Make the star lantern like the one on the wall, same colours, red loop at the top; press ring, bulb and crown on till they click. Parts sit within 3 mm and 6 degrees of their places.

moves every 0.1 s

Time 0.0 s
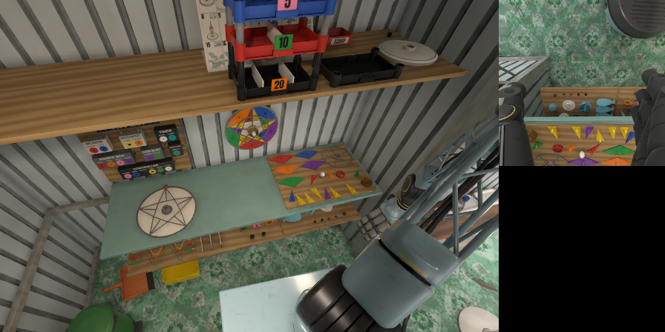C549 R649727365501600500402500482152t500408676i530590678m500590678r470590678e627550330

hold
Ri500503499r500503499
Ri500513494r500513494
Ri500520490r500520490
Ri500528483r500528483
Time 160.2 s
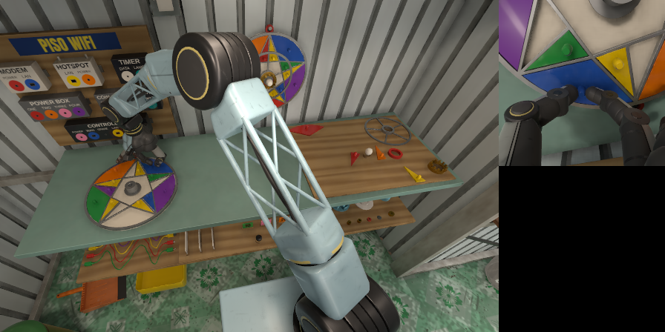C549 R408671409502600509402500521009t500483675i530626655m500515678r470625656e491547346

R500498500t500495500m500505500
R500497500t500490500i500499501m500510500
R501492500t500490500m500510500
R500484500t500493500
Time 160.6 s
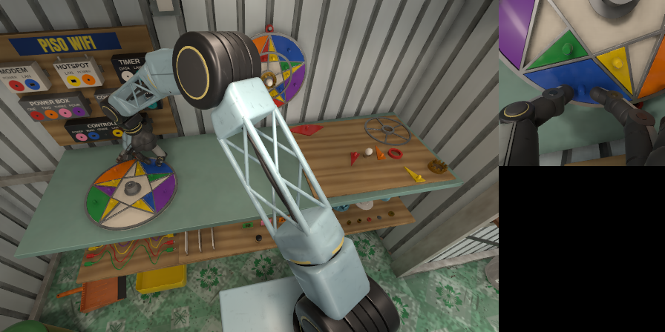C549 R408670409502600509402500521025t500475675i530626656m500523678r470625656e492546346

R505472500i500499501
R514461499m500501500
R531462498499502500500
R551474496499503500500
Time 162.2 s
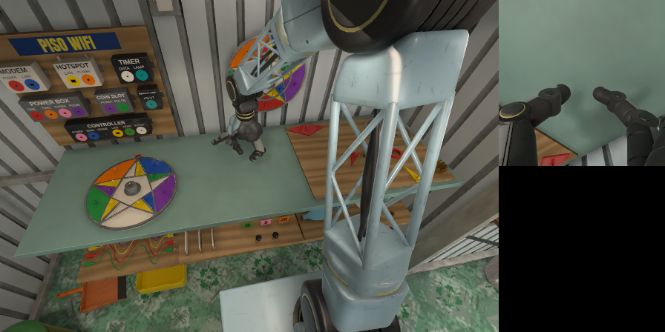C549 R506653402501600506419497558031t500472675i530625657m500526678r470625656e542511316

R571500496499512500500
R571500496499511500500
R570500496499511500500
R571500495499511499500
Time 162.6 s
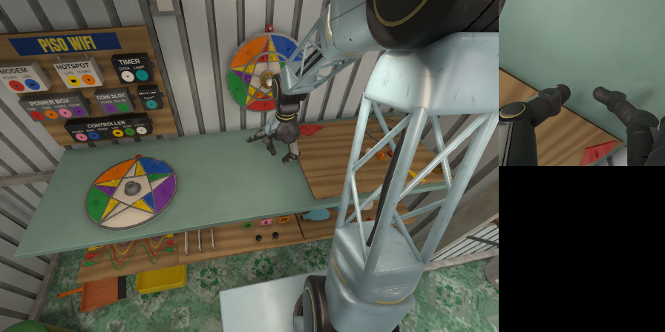C549 R537653400500600505430497571031t500472675i530625657m500526678r470625656e550508310

R571500496499511499500
R571500496499511500500
R571500496499511500500
R570500495499511500500
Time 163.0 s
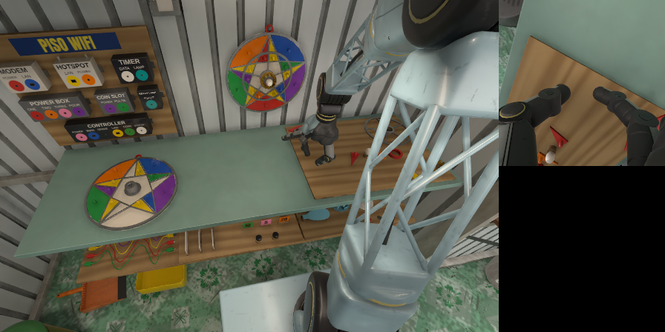C549 R568653398500600503443497582031t500472675i530625657m500526678r470625656e557508309

R568500496499511500500e512503506
R568500496499511499500e509504510
R567500496499511499500e509506513
R569500496499511500500e510508517
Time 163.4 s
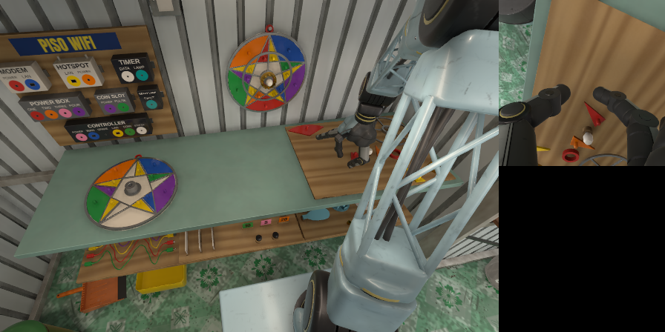C549 R598653396500600502457498590031t500472675i530625657m500526678r470625656e563510313

R571501496499510500500e511510520
R571501496499510499500e512511524
R571500496499510499500e512514527
R571500496499508499500e513516529
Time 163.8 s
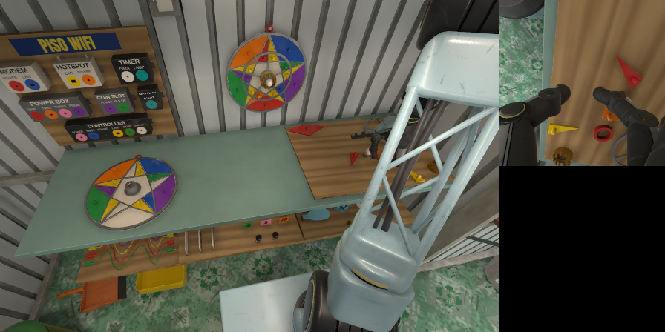C549 R628653394499600501472499596031t500472675i530625657m500526678r470625656e568515323

R571501496500506499500e513520533
R571502496500505499500e515524537
R567507496500503499500e515529541
R558515496500502499500e514533542
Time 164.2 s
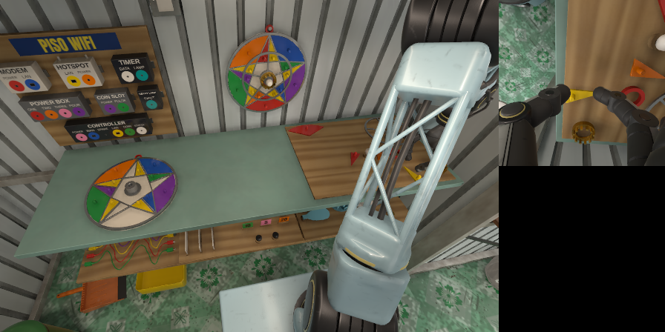C549 R658654392499600500479500598031t500472675i530625657m500526678r470625656e575526338

R543522497e511532537
R521524499e508522524
R506520499e504511511
R499510500
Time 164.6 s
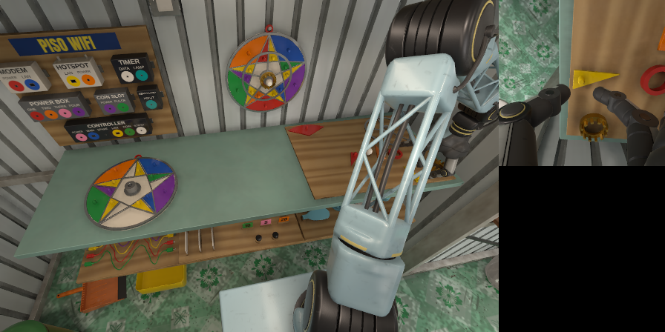C549 R670663391500600500479500598031t500472675i530625657m500526678r470625656e580536349

R498503500
hold
hold
R499505500t500502500m500497500
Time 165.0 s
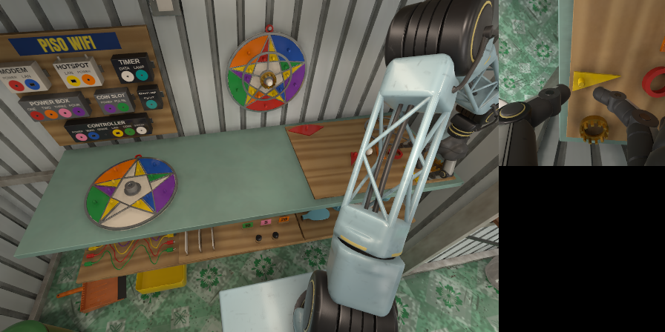C549 R670663391500600500479500598031t500472675i530625657m500526678r470625656e579536349

R498511499t500504500m500495500
R498514499m500495500e501506507
R499513499t500504501m500495500e499508509
R499510500t500504501m500495500e500506507
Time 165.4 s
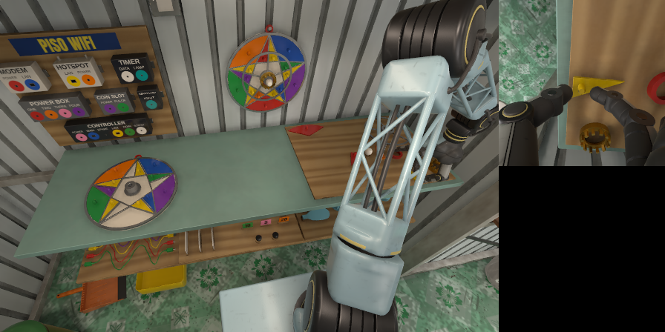C549 R669669391500600500479500598022t500475676i530625657m500521678r470625656e579538352

R500507500t500504500m500495500e501504504
Rt500505500m500495500
Rt500506500m500495500
Rm500495500
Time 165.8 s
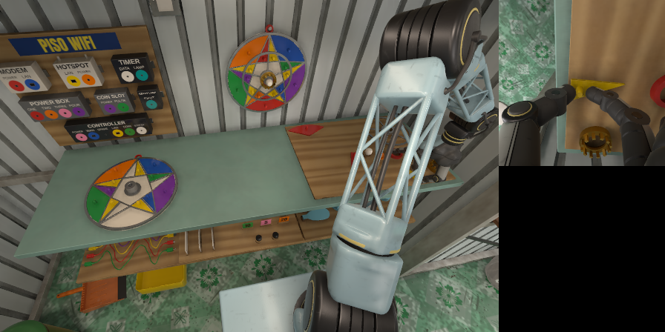C549 R669670391500600500479500598012t500480676i530625657m500515678r470625656e580539353

Rt500500499m500495500
Rt500502499m500499499r500500501
Rt500508497i500497503m500491496r500497503
Rt500514495i500493506m500484493r500493506
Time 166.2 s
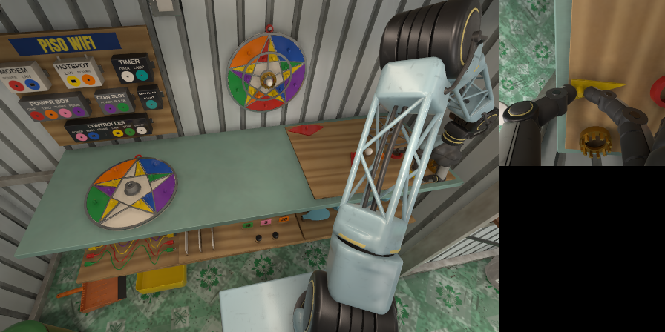C549 R669670391500600500479500598008t500481676i530625657m500513678r470625657e580539353

Rt500517493i500493506m500478490r500490508
R500498500i500492506r500491507
R500490500i500492506r500494504
R499480500i500492506r500498502
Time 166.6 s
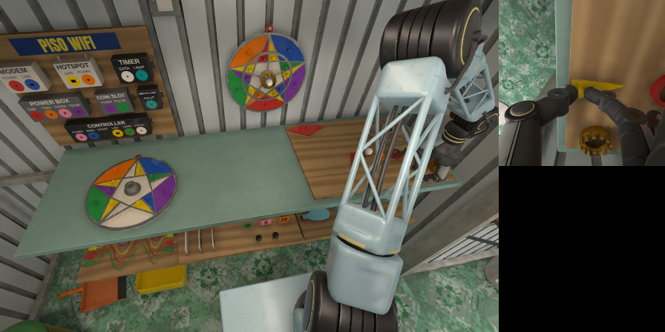C549 R669669391500600500479500598006t500483675i530615665m500512677r470609670e579538352

R492467500i500492505
R482461499i500492505r500501499
R465467499500501500500i500492505e469477482
R450481499499503501500i500492505r500498501
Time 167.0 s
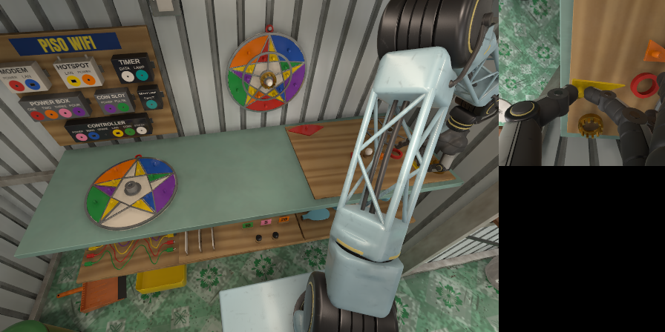C549 R661655391500600501480499598006t500483675i530605671m500512677r470608670e570530345

R441492499499504501500i500493504r500496502
R440497498499505500500i500496502r500495503
R440499498499506500500e463485482
R440500499499507501500t500514494i500498500r500496502e465487482
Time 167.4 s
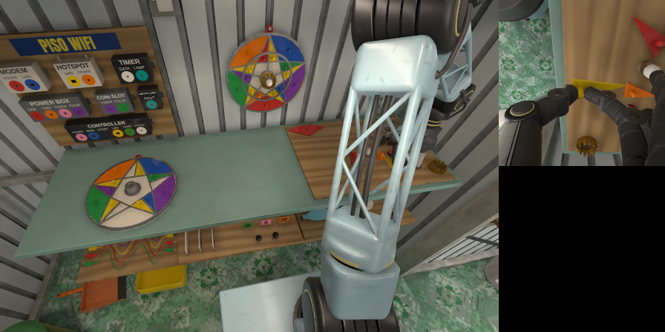C549 R636653390500600500487500599006t500483675i530599675m500512677r470603673e554521336

R441500499499508501500e468488481
R441500498499509501500i500497501e470489479
R441500499499510501500i500497501r500497501e471490479
R441500498499510501500e473491478
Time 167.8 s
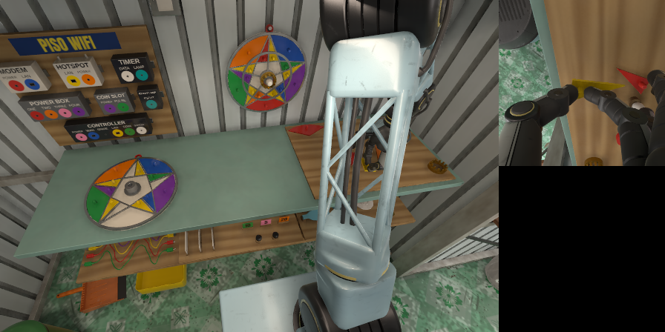C549 R611653390500600500501500600006t500483675i530596676m500512677r470600674e541516327

R442500499499510501500r500497501e475491478
R443500499499509500500r500496501e477493479
R444499499499509500500e478493479
R444499498499509501500e480495480
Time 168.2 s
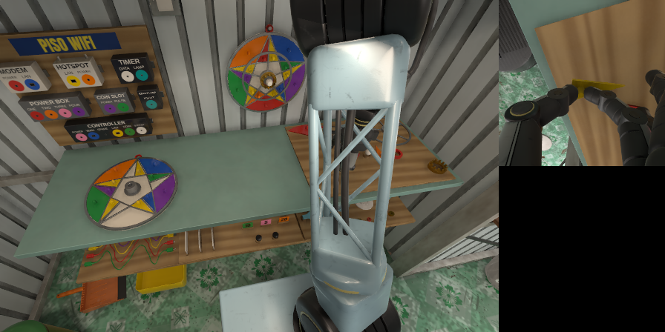C549 R586653389500600499516501599006t500483675i530594676m500512677r470594676e530513317

R443500498499510501500e488494478
R442501499499510501500e503491476
R441500499500510501500e514489477
R442499499500510501500e513491481
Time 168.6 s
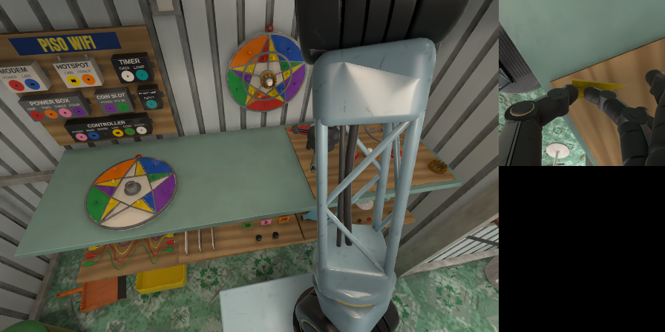C549 R560653389499600498530502595006t500483675i530594676m500512677r470594676e530509307

R441499498500509501500e508494486
R441500498499509501500e502497491
R441499499499510501500e499499495
R441500499499510501500e497500497
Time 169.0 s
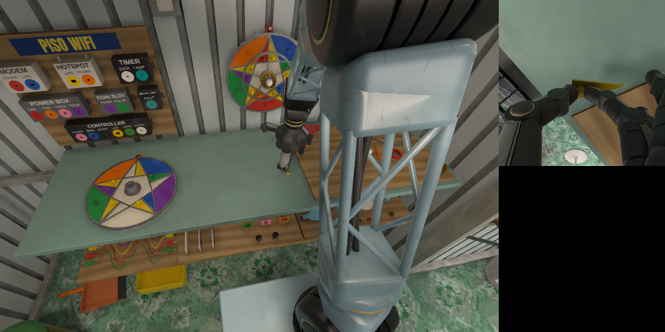C549 R535653388499600497543503590006t500483675i530594676m500512677r470594676e531508303

R441500499500510501500e496501500
R441500499500510501500e493501502
R441500498499510501500e492502505
R441500498499510501500e491504507
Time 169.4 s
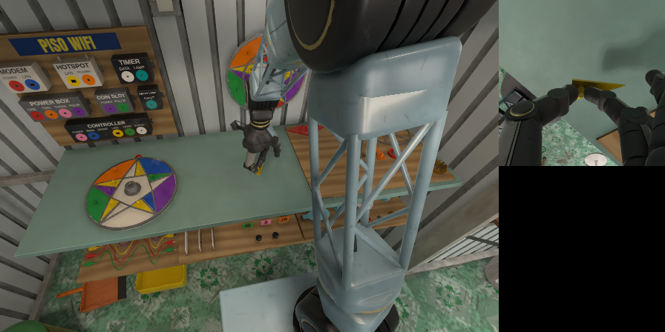C549 R509653388498600497556504583006t500483675i530594676m500512677r470594676e528508304

R441500499500510501500e490505508
R441500499500510501500e489505510
R441500499499510501500e486506511
R442500499499510501500e486508512
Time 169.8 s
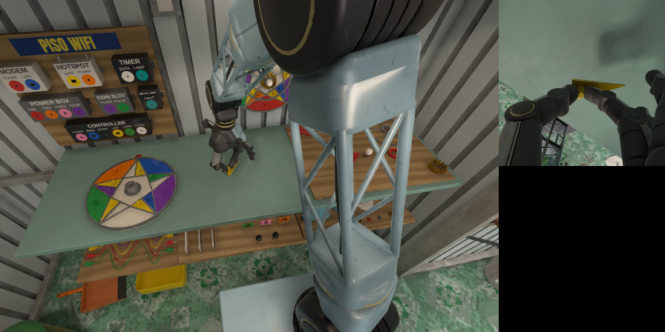C549 R483653387498600496568504573006t500483675i530594676m500512677r470594676e522511308

R441500499499510501500e485509513
R441500499500510501500e484509514
R441500499500509501500e483510516
R441500498500508501500e483512517
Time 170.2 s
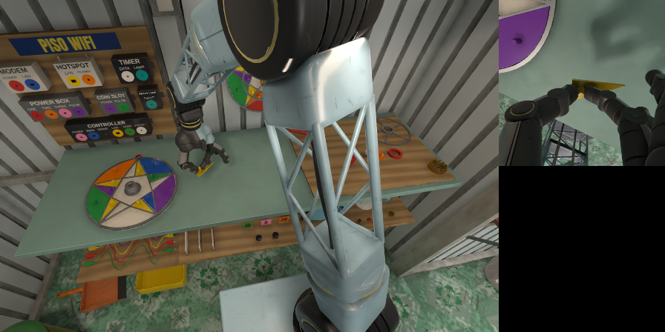C549 R458653387497600496578505562006t500483675i530594676m500512677r470594676e515515314

R441500499500506501500e481514517
R441500498499505501500e480516518
R441502499499504501500e480518521
R443505499500503501500e480520523
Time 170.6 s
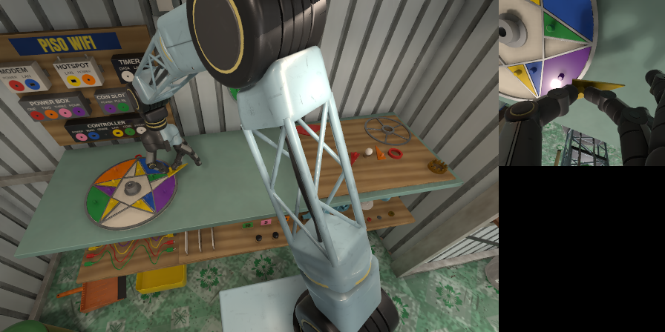C549 R432653386497600495583505556006t500483675i530594676m500512677r470594676e506522322

R450515499500502501500e481522525
R460526498e479524523
R476529500e486519519
R491525499e494512513
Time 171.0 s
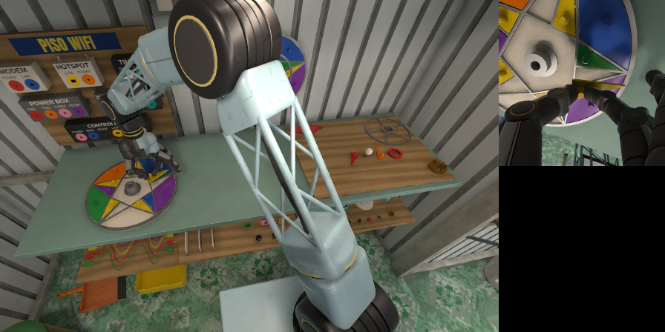C549 R415662385497600495584505554006t500483675i530594676m500512677r470594676e497532332

R501515500e499505506
Re501501502
hold
hold
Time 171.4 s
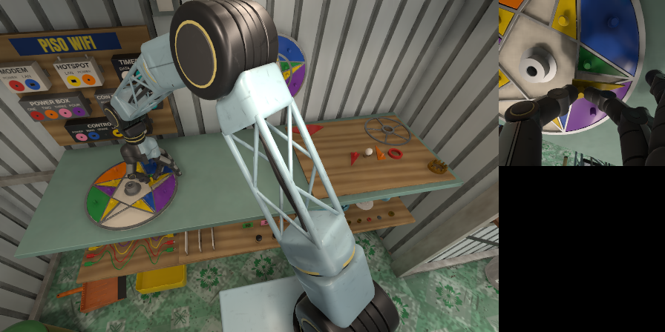C549 R414666385496600495584506554006t500483675i530594676m500512677r470594676e496533334

hold
R500504501502500501500
R500507502
R500508501501500501500m500478489
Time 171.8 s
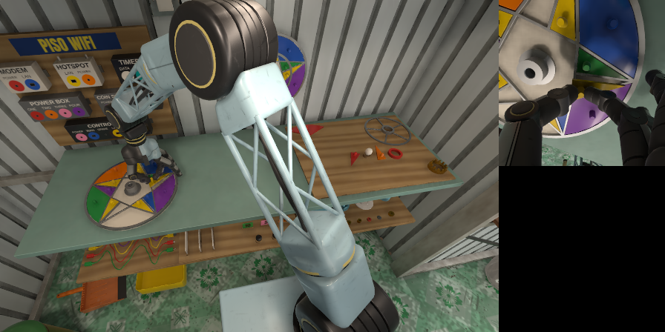C549 R414668386495600497584506554006t500483675i530594676m500512677r470594676e496533334

R500507500
R501505500
R501503500
R502502502
